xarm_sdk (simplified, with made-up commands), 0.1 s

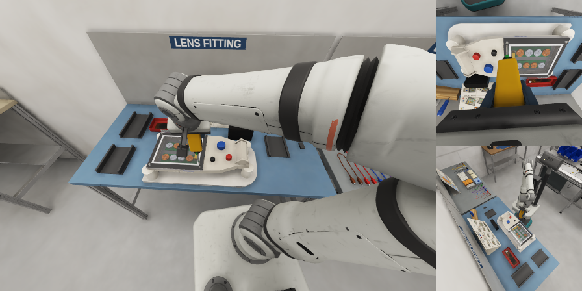R 345 170 281, 42 -4 -91, 11 99 1, 42. Base. Head -8 51. Camera -1 139 641, 62 -9 -78, -14 -99 0
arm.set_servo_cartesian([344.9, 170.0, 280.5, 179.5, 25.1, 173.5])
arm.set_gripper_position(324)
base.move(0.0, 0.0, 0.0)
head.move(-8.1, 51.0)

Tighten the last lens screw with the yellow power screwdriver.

arm.set_servo_cartesian([343.4, 169.0, 280.3, 179.2, 25.3, 173.1])
arm.set_gripper_position(247)
base.move(0.1, 0.1, 0.0)
